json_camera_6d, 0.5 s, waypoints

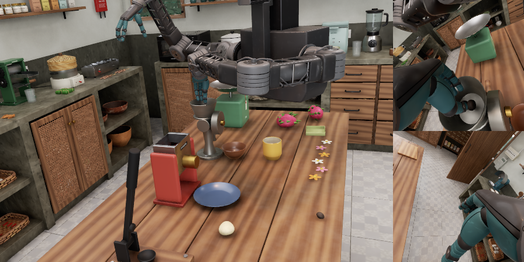R -278 -416 1638, 9 93 35, -77 29 -56, 96, tips 15 -12 123, 21 106 124, 4 106 125, -13 107 122. L 35 -139 1606, 9 91 41, 9 40 -91, 24, tips 15 -26 124, 21 -66 126, 4 -65 125, -12 -60 121. Base. Camera 1548, -9 -93 -35
{"right": {"position": [-0.278, -0.416, 1.638], "rotation": [0.627, 0.223, -0.747, -0.774, 0.289, -0.563], "gripper": 0.096, "thumb": [0.015, -0.012, 0.123], "index": [0.021, 0.106, 0.124], "middle": [0.004, 0.106, 0.125], "ring": [-0.013, 0.107, 0.122]}, "left": {"position": [0.035, -0.139, 1.606], "rotation": [0.991, -0.124, 0.047, 0.093, 0.397, -0.913], "gripper": 0.024, "thumb": [0.015, -0.026, 0.124], "index": [0.021, -0.066, 0.126], "middle": [0.004, -0.065, 0.125], "ring": [-0.012, -0.060, 0.121]}, "base": [0.000, 0.000, 0.000]}

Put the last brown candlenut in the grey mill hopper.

{"right": {"position": [-0.278, -0.416, 1.638], "rotation": [0.627, 0.223, -0.747, -0.774, 0.289, -0.563], "gripper": 0.096, "thumb": [0.015, -0.012, 0.123], "index": [0.021, 0.106, 0.124], "middle": [0.004, 0.106, 0.125], "ring": [-0.013, 0.107, 0.122]}, "left": {"position": [0.040, -0.158, 1.540], "rotation": [0.992, -0.121, 0.044, 0.089, 0.397, -0.914], "gripper": 0.050, "thumb": [0.015, -0.014, 0.124], "index": [0.021, -0.079, 0.125], "middle": [0.004, -0.079, 0.125], "ring": [-0.012, -0.079, 0.121]}, "base": [0.000, 0.000, 0.000]}
